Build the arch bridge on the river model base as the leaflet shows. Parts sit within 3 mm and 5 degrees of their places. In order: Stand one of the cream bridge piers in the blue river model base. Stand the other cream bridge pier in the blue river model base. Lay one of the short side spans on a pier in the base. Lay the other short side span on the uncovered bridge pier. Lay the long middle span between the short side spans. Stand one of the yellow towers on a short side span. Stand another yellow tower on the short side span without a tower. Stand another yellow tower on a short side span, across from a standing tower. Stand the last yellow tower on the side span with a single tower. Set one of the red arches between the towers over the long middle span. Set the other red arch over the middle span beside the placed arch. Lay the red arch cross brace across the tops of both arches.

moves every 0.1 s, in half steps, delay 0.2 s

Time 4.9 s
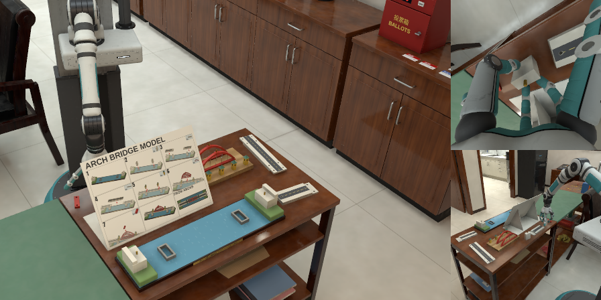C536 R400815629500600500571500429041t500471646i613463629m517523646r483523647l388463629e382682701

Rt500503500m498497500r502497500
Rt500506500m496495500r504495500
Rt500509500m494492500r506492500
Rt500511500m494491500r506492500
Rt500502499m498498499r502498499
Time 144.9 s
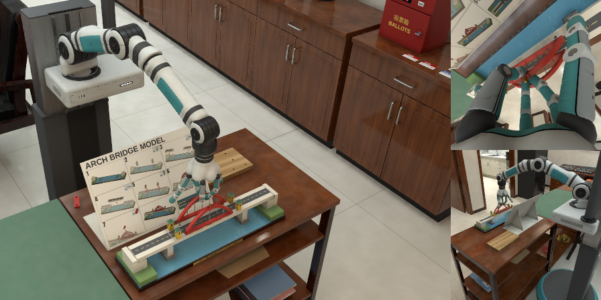C536 R495783580499600499560500420009t500487647i594470643m507510646r492509647l405469643e429685650

R498504501
hold
Rt500515491m498490495
R496500501
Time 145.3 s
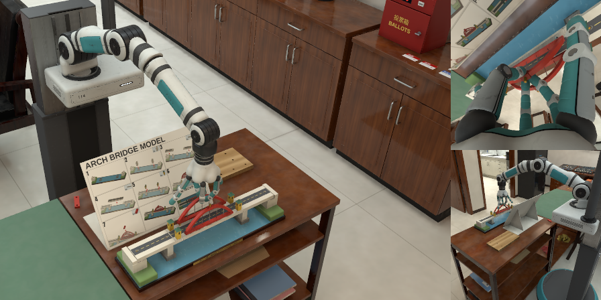C536 R495785580499600499560500420009t500487647i594470643m507510646r492509647l405469643e429686649

hold
R498498501
R500492500501500502500
R500490500501498504500
R498492501
R496494501
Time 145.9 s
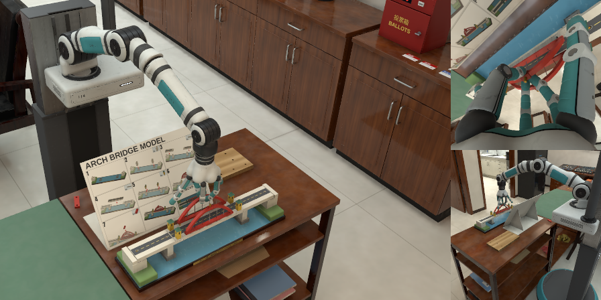C536 R495784580498600500560501420009t500487647i594470643m507510646r492509647l405469643e429686649

hold
hold
R497502503
R497506503
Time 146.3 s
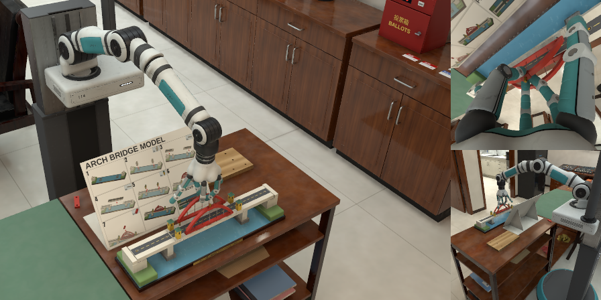C536 R495784580497600500561502421009t500487647i594470643m507510646r492509647l405469643e430687649

R499506502m499490496
R498504501
hold
hold
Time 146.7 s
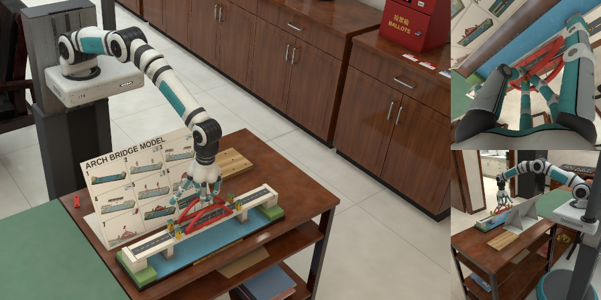C536 R495785580497600500561502421009t500487647i594470643m508510647r492510647l405469643e430687649

hold
R496502499502500499500
R495508497503500497500
R496510499
R498506501
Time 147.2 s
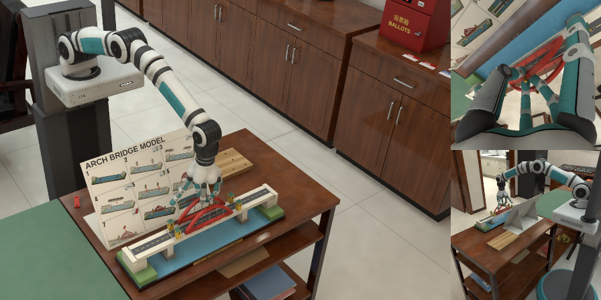C536 R495786580497600501561502421009t500487647i594470643m508510647r492510647l405469643e430688649

R498502501
hold
R496500501
hold
Rt500512493m498492496r502491496l496499498
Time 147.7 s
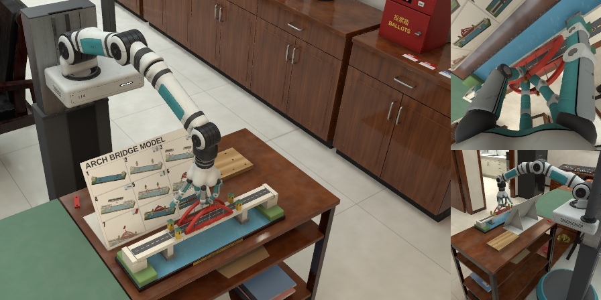C536 R495787580498600501561502421009t500487647i594470643m508510647r492510647l405469643e430689648

Rt500504498m500497499r501497499l499500499
Rt500499500m501500500r500501500l501500500
Rm501501500
Rr499501500l500500501
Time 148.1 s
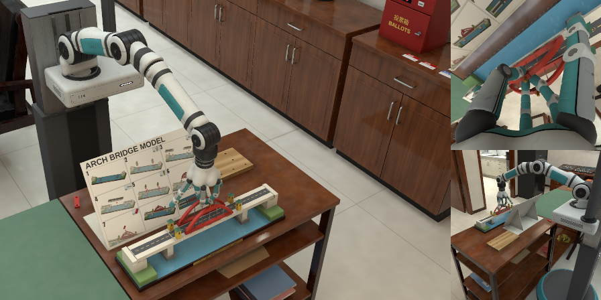C536 R495788580498600501561502421009t500487647i594470643m508510647r492510647l404469642e430689648

Rt500500499m501501500l498500499
Rt500497500i503499498m502503500r497503500l496499498
Rt500493499i508497494m505506499r495506499l492497495
Rt500490500i510497493m506508500r494508500l489496492
Rt500491500i511496492m506508500r494508500l493498495
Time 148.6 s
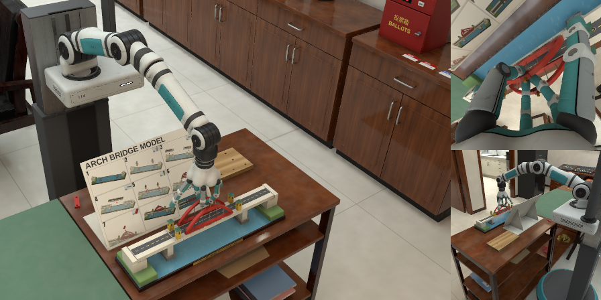C536 R495788580498600501561502421014t500484647i594469643m509512647r491512647l404469642e430689648

Rt500495500i511496491r496505500l495499496
Ri509497493m502503500r498503500l495499496
R496494501
R496478501
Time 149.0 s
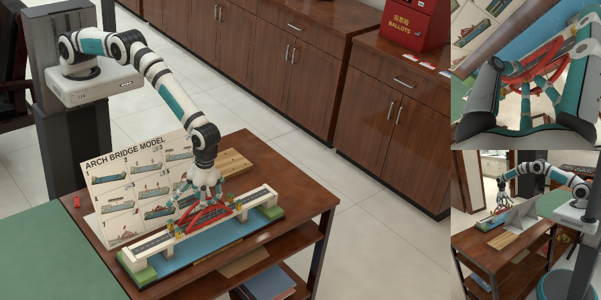C536 R495788580498600501561502421035t500474647i608465633m515521646r485520646l394466636e430689648

R494460502i501500499l496498496
R483444507l496498496
R469436516
R446430527502498499500
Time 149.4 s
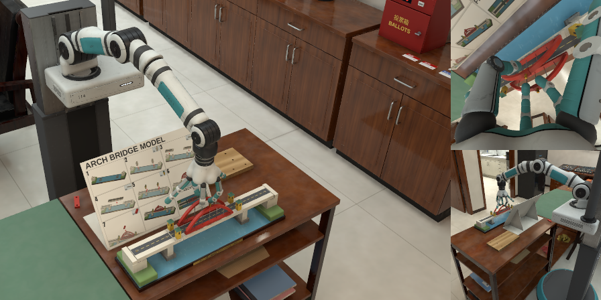C536 R494783580498600501561502421036t500474647i612464630m516521646r484521646l390464632e428684650

R428432537502494499500
R416436540500488500500
R415440543500482500500
R410446542500478500500
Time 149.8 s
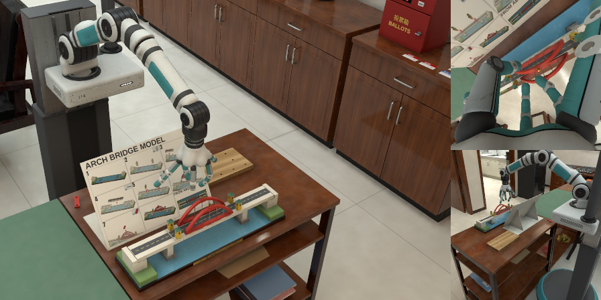C536 R485770585499600502563502422036t500474647i612464629m516521646r484521646l388464630e422669654

R408452541502476499500
R406456541502474501500
R404460540501474502500
R401464539500474500500
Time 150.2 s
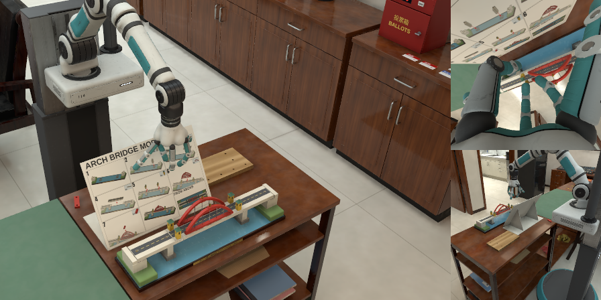C536 R464758595500600501575501434036t500474647i613464629m516521646r484521646l388463630e405648667

R399470539500474500500
R397478538501474502500
R396486536501474502500
R395496534502474499500
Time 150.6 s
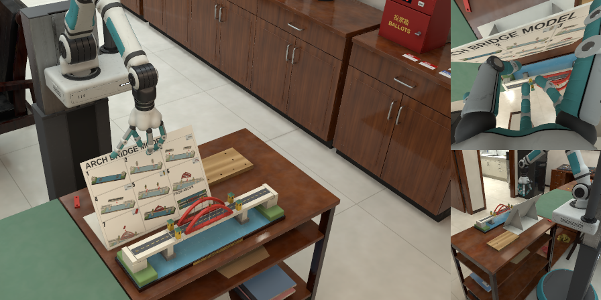C536 R446752602500600500585500448036t500474647i613464629m516521646r484521646l388463630e395640676

R394506530502474499500
R396518528501474502500
R397530525501474502500
R402544522500476500500
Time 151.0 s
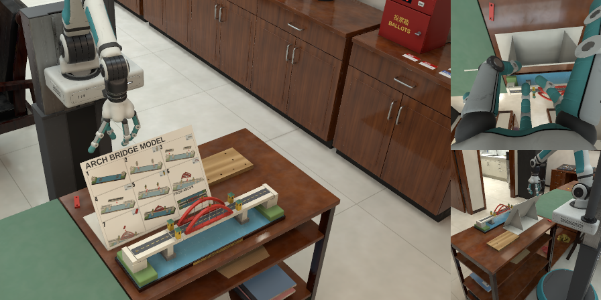C536 R421751610500600501595500468036t500474647i613464629m516521646r484521646l388463630e382634688

R409556517500476500500
R420570512499474502500
R427580508499474502500
R439590504498476501500
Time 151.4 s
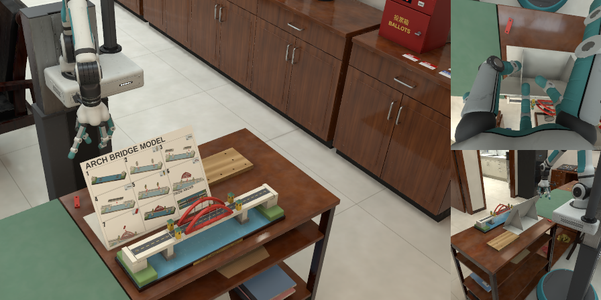C536 R401762614500600501599500486036t500474647i613464629m516521646r484521646l388463630e379634687

R447594504500476500500
R456598501500474500500
R464602498498474501500
R474604497498476501500
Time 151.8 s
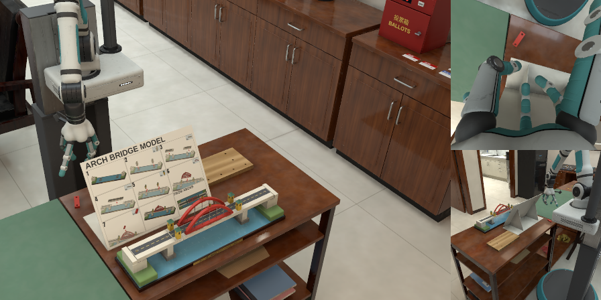C536 R389781615500600501600500505036t500474647i613464629m516521646r484521646l388463630e378639672

R481604500498478501500
R485602500498482501500
R491594499498488501500
R496572499498494501500
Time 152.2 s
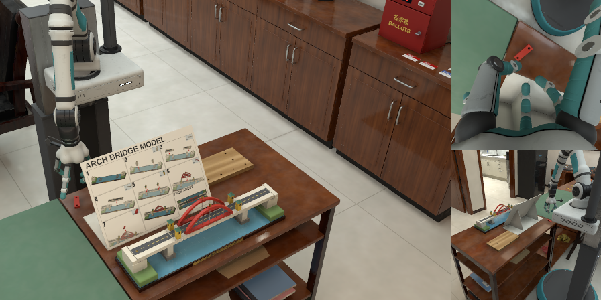C536 R383804614500600501597500522036t500474647i613464629m516521646r484521646l388463630e379650653

R498548501
R499524502
hold
hold
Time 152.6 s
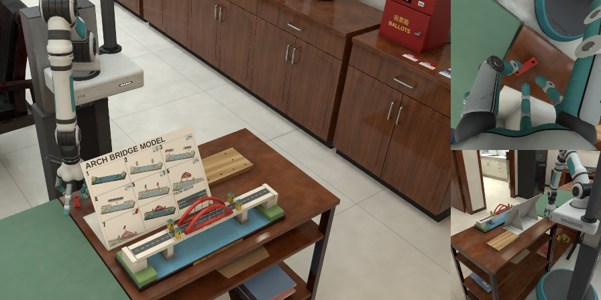C536 R383818614500600500596500527036t500474647i613464629m516521646r484521646l388463630e379658645

hold
hold
hold
R501498502
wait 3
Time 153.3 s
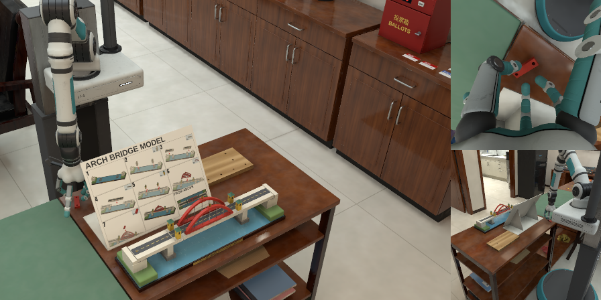C536 R383819614500600500596500526036t500474647i613464629m516521646r484521646l388463630e380659644

R498512501
R498526499
R498528499
R498522501
R499512502
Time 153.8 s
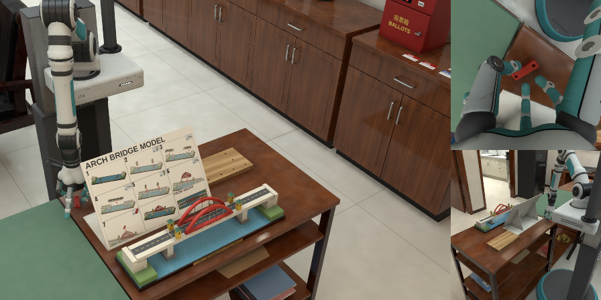C536 R383821614500600500596500526036t500474647i613464629m516521646r484521646l388463630e380661642

hold
hold
Rt500503500m498498500r502498500
Rt500506500m496495500r504495500
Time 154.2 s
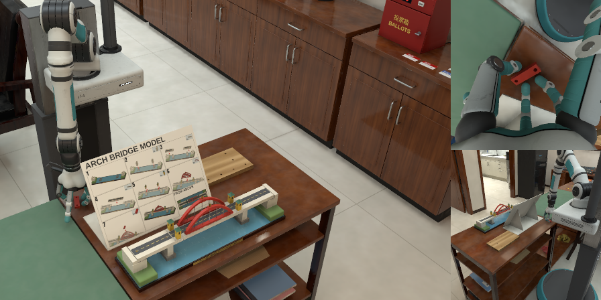C536 R383824614500600500596500526036t500474646i613464629m516521646r485521646l388463630e380663640

Rt500510500m494493500r506492500
Rt500506500m497495500r503496500
Rt500503499i499500501m498497499r502497499l500500499
Rt500506497i494502505m496495497r504495497l503501502
Rt500508496m496494497r505494497l506502505
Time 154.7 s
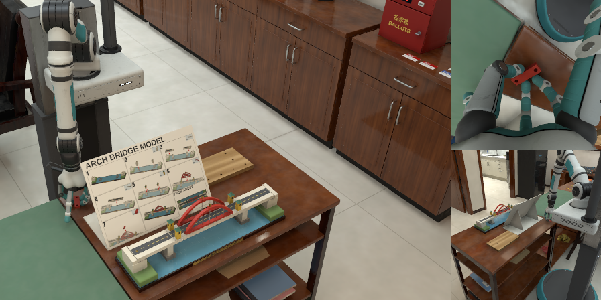C536 R383824614500600500596500526021t500482646i613464629m511516646r489515646l388463630e380663640

Ri494502505l506502505
R501488502i494502505r503495498l504502503
R501470502i494502505l502501502
R500444500i494502504l501500501
